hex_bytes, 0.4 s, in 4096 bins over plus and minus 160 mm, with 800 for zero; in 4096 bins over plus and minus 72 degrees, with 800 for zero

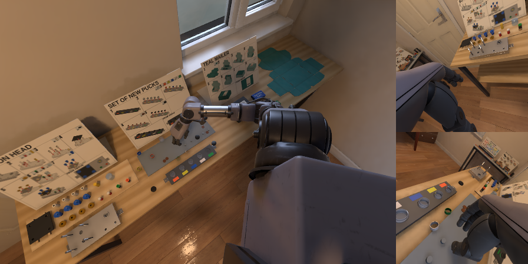R -86 793 347, 1 100 -1, -67 0 -74, 29, tips 15 25 124, 22 69 126, 5 69 125, -11 40 66, -27 38 59. L -233 678 -322, 0 100 0, 97 0 -25, 96, tips 15 12 123, 26 -105 124, 5 -106 125, -16 -106 122, -40 -102 103. Base. Camera 865, 0 89 45, 100 0 0

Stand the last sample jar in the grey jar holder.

6B28BE7FE80583FC5AB1C800800800800800800800800800800800800800800800800800800800800800000800800800800800800800800800800800800800800800800800800
